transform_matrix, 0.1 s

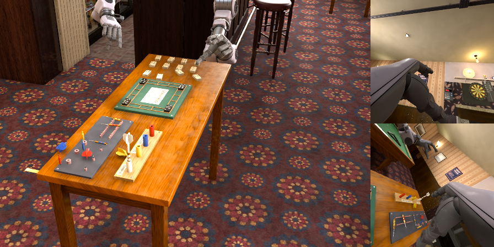R 390 -175 282, 52 6 -85, 60 69 41, 72, tips 15 -12 123, 26 105 125, 5 43 74, -11 40 66, -27 38 60. L 607 276 401, 90 -43 -8, -29 -45 -84, 96, tips 15 12 123, 26 -105 124, 5 -106 125, -11 -40 66, -27 -38 60. Base. Camera 1940 558 940, -83 -21 -52, -27 96 2
right matrix: -0.614 0.595 0.519 0.390 0.720 0.692 0.058 -0.175 -0.324 0.409 -0.853 0.282; gripper: 0.072; thumb: 0.015 -0.012 0.123; index: 0.026 0.105 0.125; middle: 0.005 0.043 0.074; ring: -0.011 0.040 0.066; little: -0.027 0.038 0.060
left matrix: -0.330 -0.290 0.898 0.607 -0.780 -0.452 -0.432 0.276 0.531 -0.843 -0.078 0.401; gripper: 0.096; thumb: 0.015 0.012 0.123; index: 0.026 -0.105 0.124; middle: 0.005 -0.106 0.125; ring: -0.011 -0.040 0.066; little: -0.027 -0.038 0.060
base: 0.000 0.000 0.000

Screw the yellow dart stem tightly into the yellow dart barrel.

right matrix: -0.613 0.595 0.519 0.390 0.720 0.692 0.057 -0.176 -0.325 0.409 -0.853 0.282; index: 0.026 0.104 0.124
left matrix: -0.396 -0.430 0.812 0.606 -0.778 -0.312 -0.545 0.250 0.487 -0.847 -0.211 0.396; ring: -0.011 -0.040 0.067
